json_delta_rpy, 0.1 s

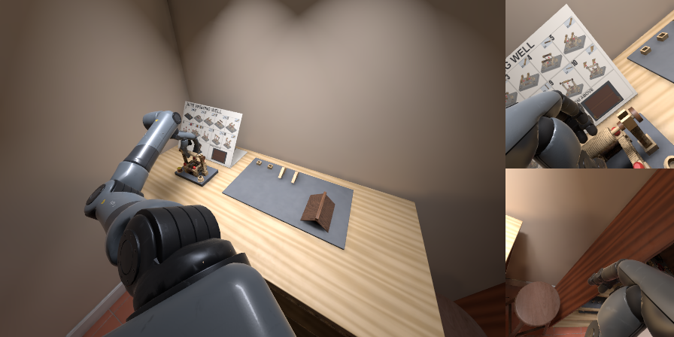R 540 -275 1140, 0 0 -100, 100 0 0, 96, tips 17 -13 122, 29 106 123, 6 107 125, -18 107 121. L 181 821 937, 0 0 -100, -88 -48 0, 30, tips 16 -23 124, 26 -70 125, 6 -70 125, -13 -40 66. Base. Head 60 39. Camera 93 74 1399, 39 67 -63, 87 -50 0

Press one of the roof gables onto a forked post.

{"left": {"position": {"x": 0.1, "y": 0.1, "z": 6.8}}}
